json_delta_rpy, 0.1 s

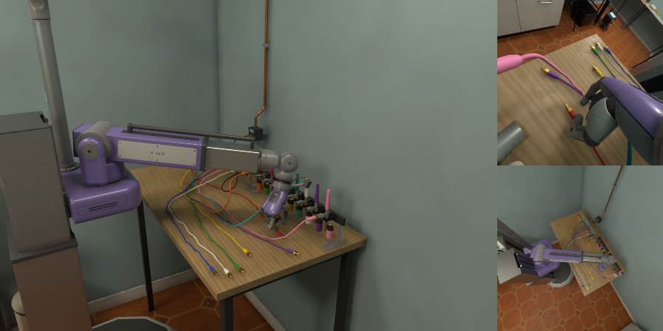R 542 -369 38, 26 0 -97, -94 -20 -26, 6, tips 17 30 104, 18 65 105, 6 36 87, -8 31 78, -18 33 71. Base. Camera -190 -1332 742, 49 79 -36, 85 -53 0

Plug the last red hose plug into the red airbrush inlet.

{"arm": {"position": {"x": 0.0, "y": 0.4, "z": -1.8}, "rotation": {"roll": 0.3, "pitch": 0.2, "yaw": -1.8}}}
